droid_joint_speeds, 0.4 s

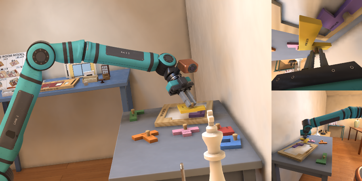R joints -13 25 84 -48 63 89, 952 52 92, 39 -58 -71, 84 55 1, 17. Camera 839 -1737 551, -6 98 -20, 99 3 -14

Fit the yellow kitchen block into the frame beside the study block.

[-0.08, 0.14, -0.16, 0.03, 0.35, 0.32, 1.00]
